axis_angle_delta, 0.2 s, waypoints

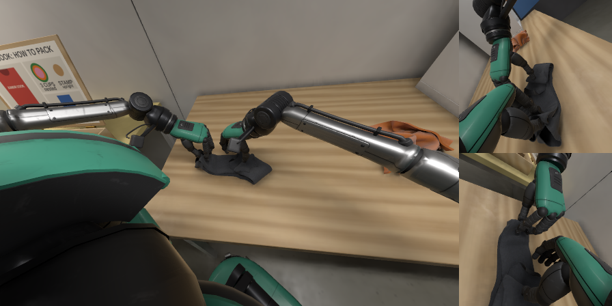R 379 293 842, -1 4 -100, 2 100 4, 52, tips 15 13 124, 21 81 125, 4 81 125, -12 81 121, -28 83 109. L 313 368 848, 4 -6 -100, -64 76 -7, 0, tips 16 -38 125, 23 -51 126, 3 -47 125, -13 -47 122, -28 -49 109. Base. Head 42 39. Camera 158 57 1210, 43 52 -74, 65 -75 -15

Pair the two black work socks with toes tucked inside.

right position: 0.1 0.9 1.5; rotation: 0.78 -0.61 -0.16 0.2; thumb: 0.0 0.0 0.0; index: 0.0 0.0 0.0; middle: 0.0 0.0 0.0; ring: 0.0 0.0 0.0; little: 0.0 0.0 0.0
left position: 0.0 0.0 0.0; thumb: 0.3 -3.1 -1.4; index: -0.4 1.9 -0.8; middle: 0.2 0.7 -0.3; little: 0.0 0.0 0.0
